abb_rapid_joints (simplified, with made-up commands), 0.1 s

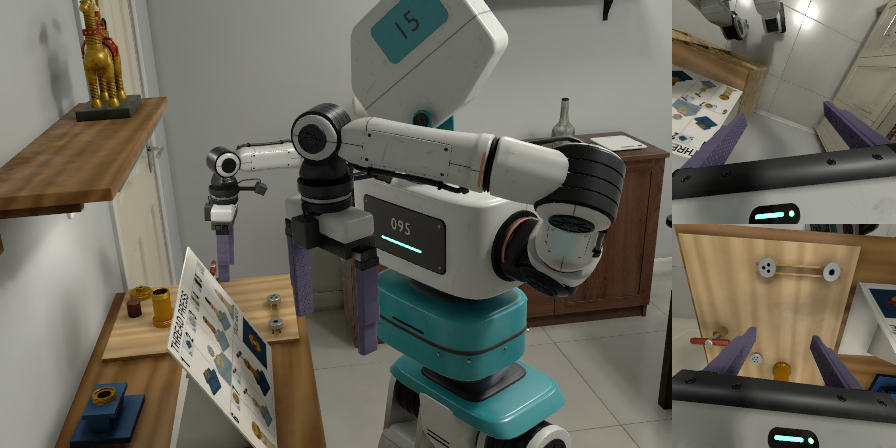R joints 91 125 -84 119 91 -92 29, 200 -567 140, 7 -4 -100, 58 82 0, 90. L joints 137 34 -107 94 -51 99 -123, 411 159 359, 0 0 -100, 0 100 0, 128. Torso joints 383. Base. Camera 892 840 810, -55 -76 -35, -80 60 -6
T_ROB_R: MoveAbsJ [90.6,125.2,-84.3,119.3,90.8,-91.6,29.4], v10, fine, tool0;
T_ROB_R: g_MoveTo 89.8;
T_ROB_L: MoveAbsJ [136.9,33.9,-106.7,93.7,-51.3,98.7,-122.9], v10, fine, tool0;
T_ROB_L: g_MoveTo 128.0;
Set_torso [383.0];
Set_base [0.0,0.0,0.0];

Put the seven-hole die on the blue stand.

T_ROB_R: MoveAbsJ [91.6,122.2,-88.7,110.8,88.4,-84.9,12.9], v400, fine, tool0;
T_ROB_R: g_MoveTo 56.8;
T_ROB_L: MoveAbsJ [137.0,33.7,-106.7,93.3,-51.2,99.1,-123.0], v20, fine, tool0;
Set_torso [380.6];
Set_base [-0.2,0.0,0.0];
